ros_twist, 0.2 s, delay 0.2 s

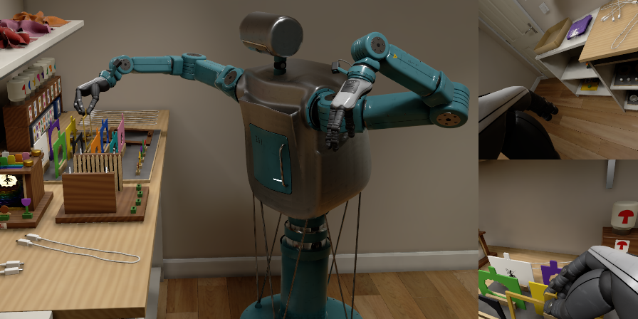R 562 -482 158, 35 61 -71, 87 -50 0, 0, tips 15 39 124, 24 53 126, 6 53 125. L 297 469 246, 0 0 -100, -91 -42 0, 96, tips 15 12 123, 21 -106 124, 4 -106 125. Base. Camera 1285 1536 638, -53 -80 -30, -84 55 1

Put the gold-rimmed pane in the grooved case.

right_twist: {linear: {x: 0.022, y: 0.150, z: 0.091}, angular: {x: 0.00, y: 0.00, z: 0.00}}
right_gripper: {position: 0.000}
right_thumb: {thumb_x: 0.000, thumb_y: 0.000, thumb_z: 0.000}
right_index: {index_x: 0.000, index_y: 0.000, index_z: 0.000}
right_middle: {middle_x: 0.000, middle_y: 0.000, middle_z: 0.000}
left_twist: {linear: {x: 0.000, y: 0.000, z: 0.000}, angular: {x: 0.00, y: 0.00, z: 0.00}}
left_gripper: {position: 0.096}
left_thumb: {thumb_x: 0.000, thumb_y: 0.000, thumb_z: 0.000}
left_index: {index_x: 0.000, index_y: 0.000, index_z: 0.000}
left_middle: {middle_x: 0.000, middle_y: 0.000, middle_z: 0.000}
cmd_vel: {linear: {x: 0.000, y: 0.000}, angular: {z: 0.00}}
